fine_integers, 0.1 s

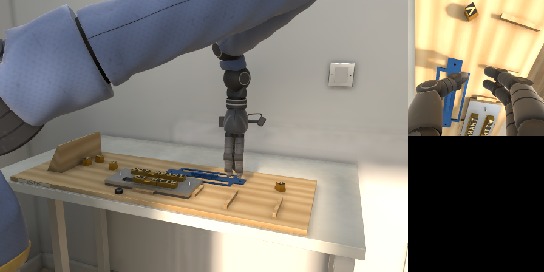R 714 -365 84, -5 -3 -100, -96 -27 6, 32, tips 0 -28 176, 15 26 178, -15 26 178. Base. Camera -233 -723 447, 87 42 -26, 44 -90 1
71450,-36516,8403,24598,-18629,-327,3157,0,-2795,17630,1517,2625,17804,-1517,2598,17788,0,0,0

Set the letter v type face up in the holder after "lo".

73995,-42523,8403,25672,-17012,-189,3217,0,-2833,17627,1517,2664,17806,-1517,2575,17735,4,-3,0
